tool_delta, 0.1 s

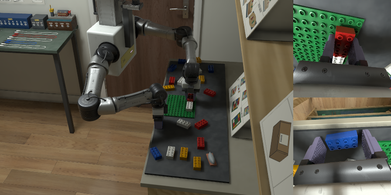R 24 1082 1316, 0 100 0, 3 0 100, 77. L 207 1075 1508, 0 100 0, 98 0 -17, 30. Base. Camera 1119, -2 58 82, 100 3 0

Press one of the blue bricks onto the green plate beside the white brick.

R500500508500500500476 L499500507500500500491 B500500500
